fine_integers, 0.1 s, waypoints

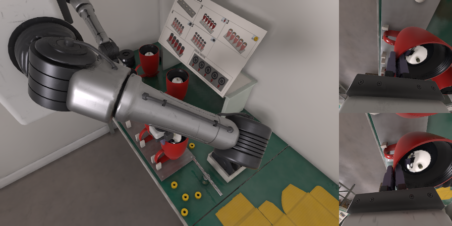R 271 -187 959, -1 0 -100, 100 -1 -1, 6. L 276 247 960, -1 0 -100, 100 -1 -1, 6. Base. Camera 22 -568 1691, 37 51 -78, 81 -59 0
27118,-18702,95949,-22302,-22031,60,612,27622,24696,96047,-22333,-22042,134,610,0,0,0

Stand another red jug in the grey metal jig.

27111,-18701,95549,-22426,-21995,-32,46,27674,24776,95447,-22350,-22076,66,0,7,2,1
